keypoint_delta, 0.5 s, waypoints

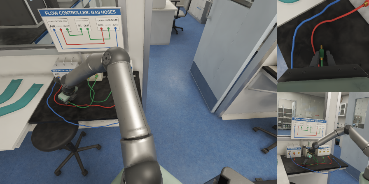R -458 656 564, -42 89 16, 38 1 92, 24. Base. Camera 675, 0 71 70, 100 0 0

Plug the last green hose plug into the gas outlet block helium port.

R500490503510501522492500477 B500500500
